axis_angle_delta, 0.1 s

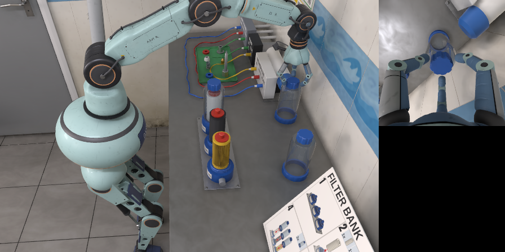R 667 95 194, 7 2 -100, 97 23 7, 59, tips 0 -36 147, 33 19 147, -33 19 146. Base. Camera 248 -941 931, 1 74 -68, 100 -4 -3

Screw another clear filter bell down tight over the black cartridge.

position: 0.0 0.0 -0.5; gripper: 5.1; thumb: 0.0 0.5 0.0; index: -0.4 -0.3 0.0; middle: 0.4 -0.2 0.0
base: 0.0 0.0 0.0
